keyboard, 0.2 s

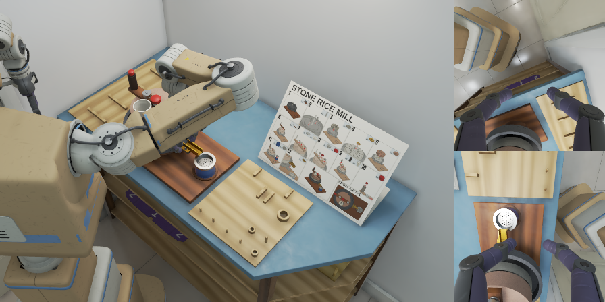R -122 1002 873, 1 100 0, -67 1 -74, 38, tips 0 -27 146, 0 28 147. L -588 975 989, 0 100 0, -45 0 89, 50, tips 0 34 146, 0 -33 147. Base. Camera 1229, 0 77 64, 100 0 0

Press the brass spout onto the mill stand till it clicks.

esc
